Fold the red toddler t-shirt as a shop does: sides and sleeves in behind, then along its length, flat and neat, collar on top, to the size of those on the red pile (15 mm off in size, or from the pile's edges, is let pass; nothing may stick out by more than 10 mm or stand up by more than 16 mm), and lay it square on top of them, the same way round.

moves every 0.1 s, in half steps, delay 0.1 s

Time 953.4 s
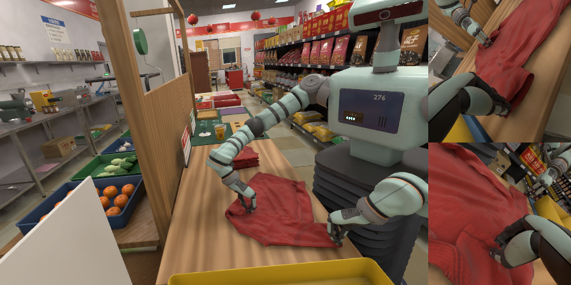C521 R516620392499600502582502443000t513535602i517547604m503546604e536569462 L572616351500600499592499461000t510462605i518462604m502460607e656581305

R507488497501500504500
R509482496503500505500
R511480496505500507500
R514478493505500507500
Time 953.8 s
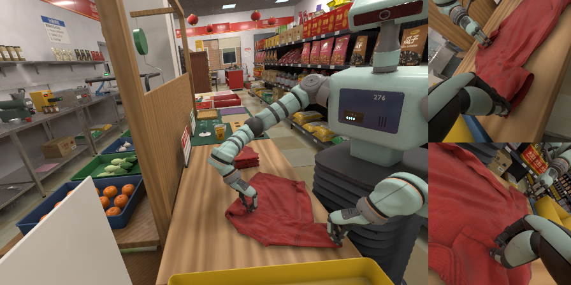C521 R517617391495600504582506443000t513535602i517547604m503546604e535568463 L572616351500600499592499461000t510462605i518462604m502460607e656581305

R516478491505500507500
R519478490505500507500
R519476490505502507500
R521478488505502505500
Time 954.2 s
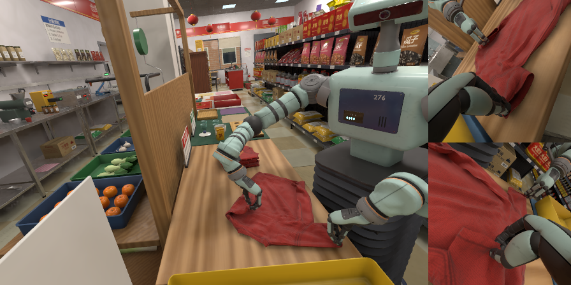C521 R520613389490599507581513443000t513535602i517547604m503546604e534565463 L572616351500600499592499461000t510462605i518462604m502460607e656581305

R521482488503502505500
R523484489503502505500
R523486491505502507500
R523488489505502507500
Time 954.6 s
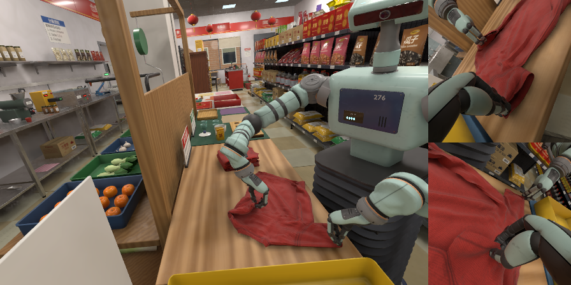C521 R524610386485598511579518442000t513535602i517547604m503546604e534564461 L572616351500600499592499461000t510462605i518462604m502460607e656581305

R524490487505502505500
R524492487505500505500
R521494488503500505500
R518494492502502502500
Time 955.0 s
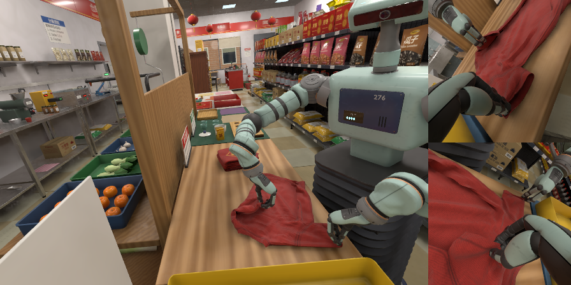C521 R529608383480597515578524442000t513535602i517547604m503546604e534563459 L572616351500600499592499461000t510462605i518462604m502460607e656581305

R513496495502502502500
hold
hold
hold
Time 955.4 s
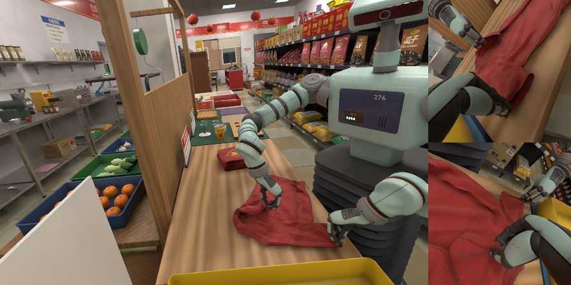C521 R531608382479597516577526442000t513535602i517547604m503546604e534562458 L572616351500600499592499461000t510462605i518462604m502460607e656581305

hold
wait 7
R506498499502500502500
R509500498
R513502497502500502500
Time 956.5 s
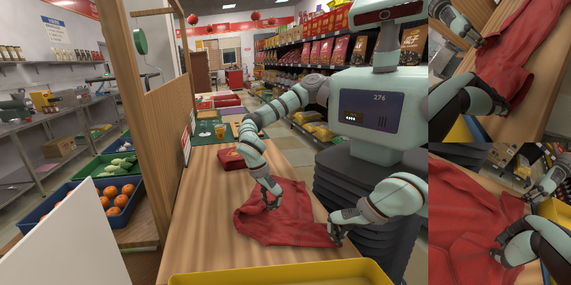C521 R532608382479596516577527442000t513535602i517547604m503546604e534562457 L572616351500600499592499461000t510462605i518462604m502460607e656581305

R516504493503498505500
R516506493503498505500
R516508493503500505500
R516510493503500505500
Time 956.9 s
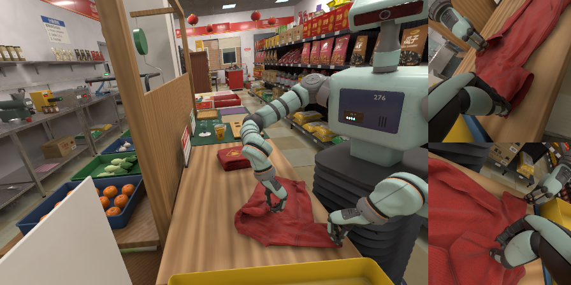C521 R535610380475595518576531443000t513535602i517547604m503546604e535563455 L572616351500600499592499461000t510462605i518462604m502460607e656581305

R516512493503500505500
R516514493503500505500
R513516495503500505500
R511514496505500505500
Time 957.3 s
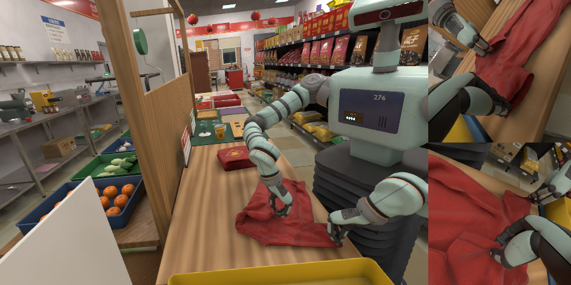C521 R538614379472594521575535444000t513535602i517547604m503546604e536564453 L572616351500600499592499461000t510462605i518462604m502460607e656581305

R509512496505500505500
R507508497501500504500
R506506501501500504500
R504502501
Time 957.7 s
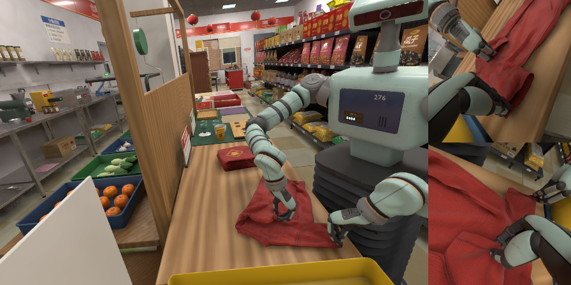C521 R539617378469592523574539445000t513535602i517547604m503546604e537565451 L572616351500600499592499461000t510462605i518462604m502460607e656581305

hold
hold
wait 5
R499500504
R499504506498500498500
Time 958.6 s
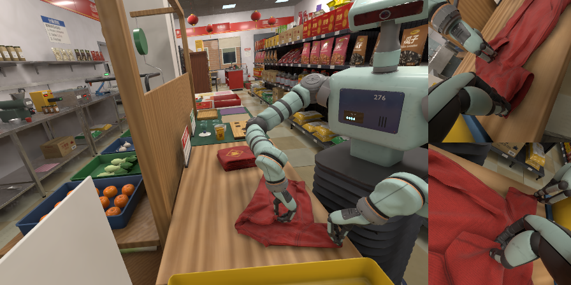C521 R539617378469592524574539445000t513535602i517547604m503546604e537565450 L572616351500600499592499461000t510462605i518462604m502460607e656581305

R499504506
R499504504498502498500
R499502504
hold
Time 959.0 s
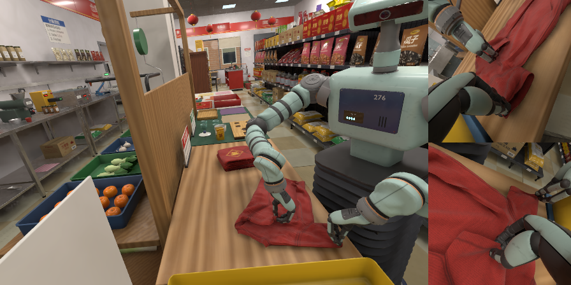C521 R538619378471593523574537444000t513535602i517547604m503546604e537566451 L572616351500600499592499461000t510462605i518462604m502460607e656581305

hold
hold
R502496500497498497500t501511496m501497499
R504496499495498495500t501502499i501498499m500502500
R504496499493500494500t500491502i501507501m500509501
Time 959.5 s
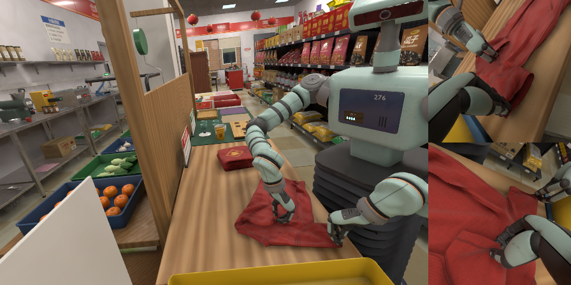C521 R539619378472594521575535444000t513535602i517547604m504546604e537567452 L572616351500600499592499461000t510462605i518462604m502460607e656581305

R507494497492500492500t500485502i501511501m500512501
R507494497491500488500t499484502i500511501m500511501
R507496497489500483500t499490501m500506500
R505496497488500483500t500496500i500502500m500502500
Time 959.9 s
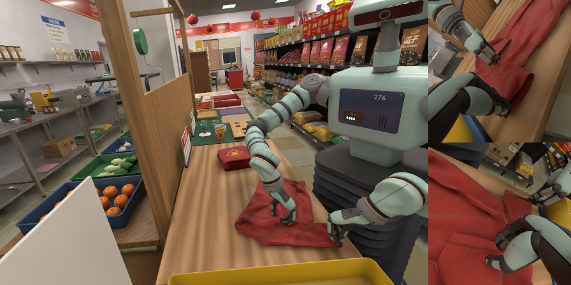C521 R540618377481597514578524442026t513520605i518559605m503559605e538569454 L572616351500600499592499461000t510462605i518462604m502460607e656581305

R505496495487500485500
R507496495489500487500
R507496497490500490500
R505496497492500490500
